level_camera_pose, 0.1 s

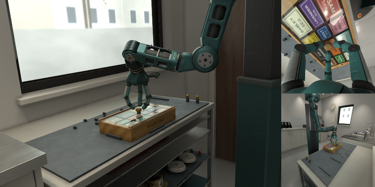R -24 281 1003, 0 100 1, -15 1 -99, 34, tips 0 -25 152, 22 13 153, -22 13 152. Base. Camera 381, -1 22 97, 100 6 0
R494570501500600501485501401034t500500500i500500500m500500500 B500500500

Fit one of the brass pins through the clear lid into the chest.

R497568505500600501485501401028t500502500i496498499m503498499
